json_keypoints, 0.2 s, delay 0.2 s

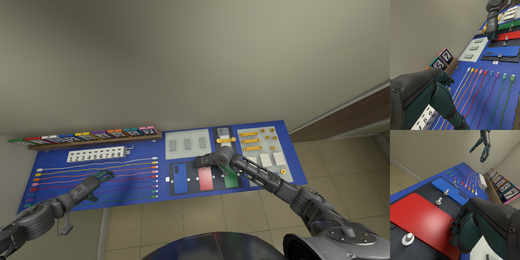R 294 -58 4, -1 1 -100, 5 100 1, 0, tips 18 37 104, 19 56 104, 6 43 74, -10 40 66. L 253 414 155, 0 0 -100, -82 57 0, 96, tips 15 12 123, 21 -106 124, 4 -106 125, -13 -107 122. Base. Head -9 69. Camera 216 -9 818, 36 -6 -93, -15 -99 0
{"right": {"points": [294.8, -60.0, 124.1, 293.7, -68.3, 4.0, 294.6, -48.3, 4.3], "thumb": [17.9, 36.8, 103.6], "index": [19.3, 56.2, 104.3], "middle": [6.4, 43.4, 74.2], "ring": [-9.9, 40.5, 65.7]}, "left": {"points": [252.9, 414.1, 274.9, 204.8, 446.6, 155.0, 300.3, 380.7, 154.9], "thumb": [15.0, 12.0, 123.1], "index": [21.1, -105.7, 124.2], "middle": [4.0, -106.2, 125.3], "ring": [-12.5, -106.9, 121.5]}, "base": [0.0, 0.0, 0.000], "head": [-0.151, 1.199]}

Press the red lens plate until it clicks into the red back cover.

{"right": {"points": [293.0, -61.5, 124.6, 291.3, -76.0, 4.6, 292.7, -46.5, 4.7], "thumb": [16.9, 27.7, 106.5], "index": [17.1, 67.2, 107.7], "middle": [6.5, 43.5, 74.3], "ring": [-9.9, 40.5, 65.2]}, "left": {"points": [252.4, 414.5, 275.6, 204.2, 447.0, 155.6, 299.7, 381.1, 155.5]}, "base": [0.0, 0.1, 0.000], "head": [-0.153, 1.199]}
